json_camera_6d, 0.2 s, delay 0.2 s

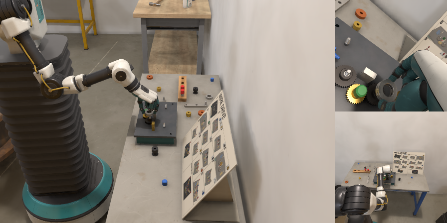R -81 -1 1375, 0 82 57, 100 3 -4, 21, tips 15 22 124, 15 71 125, 6 45 62, -10 42 56, -22 41 51. Base. Camera 1696, 0 -82 -57
{"arm": {"position": [-0.081, -0.001, 1.375], "rotation": [0.048, -0.567, 0.822, 0.999, 0.027, -0.039], "gripper": 0.021, "thumb": [0.015, 0.022, 0.124], "index": [0.015, 0.071, 0.125], "middle": [0.006, 0.045, 0.062], "ring": [-0.010, 0.042, 0.056], "little": [-0.022, 0.041, 0.051]}, "base": [0.000, 0.000, 0.000]}

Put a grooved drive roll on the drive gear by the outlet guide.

{"arm": {"position": [-0.081, 0.002, 1.378], "rotation": [0.050, -0.569, 0.820, 0.999, 0.027, -0.042], "gripper": 0.006, "thumb": [0.016, 0.035, 0.122], "index": [0.017, 0.057, 0.123], "middle": [0.006, 0.044, 0.063], "ring": [-0.011, 0.043, 0.056], "little": [-0.022, 0.041, 0.052]}, "base": [0.000, 0.000, 0.000]}
